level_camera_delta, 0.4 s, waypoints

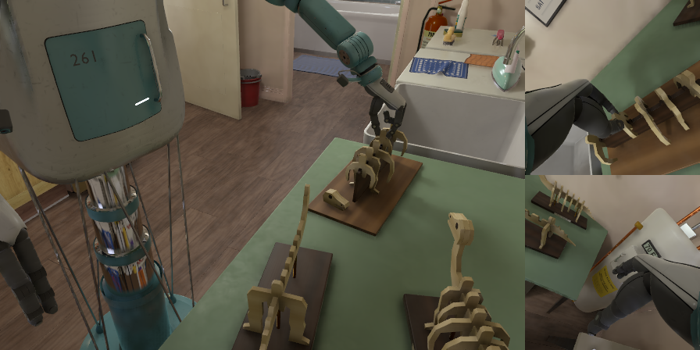R -279 348 326, 0 100 0, 76 0 -65, 96, tips 15 -12 123, 21 106 124, 4 106 125. L 315 466 945, 1 100 1, -89 0 45, 3, tips 15 -32 124, 16 -58 125, 7 -43 70. Base. Camera 1446, 0 53 85, 100 0 0

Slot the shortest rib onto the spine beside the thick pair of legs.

R500500500 L485438468500499500497t501488496i502511496m500500495 B500500500
